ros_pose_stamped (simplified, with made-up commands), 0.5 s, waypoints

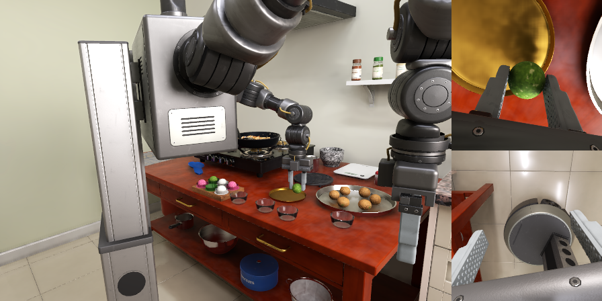R 281 -462 224, 1 1 -100, -82 -57 -1, 92. L 533 176 57, 0 0 -100, 60 -80 0, 38. Base. Camera -104 -727 451, 34 91 -21, 93 -36 -4
right_pose: {position: {x: 0.2809, y: -0.4618, z: 0.2238}, orientation: {x: -0.885, y: 0.465, z: -0.002, w: 0.004}}
right_gripper: {position: 0.0922}
left_pose: {position: {x: 0.5325, y: 0.1759, z: 0.0568}, orientation: {x: 0.949, y: 0.317, z: 0.002, w: 0.002}}
left_gripper: {position: 0.0385}
base: {forward: 0.0000, left: 0.0000, turn_left: 0.000}

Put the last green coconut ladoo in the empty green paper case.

right_pose: {position: {x: 0.2807, y: -0.4617, z: 0.2239}, orientation: {x: -0.885, y: 0.465, z: -0.004, w: 0.004}}
left_pose: {position: {x: 0.5323, y: 0.1761, z: 0.0825}, orientation: {x: 0.948, y: 0.319, z: -0.001, w: -0.001}}
left_gripper: {position: 0.0368}
base: {forward: -0.0001, left: 0.0000, turn_left: 0.000}
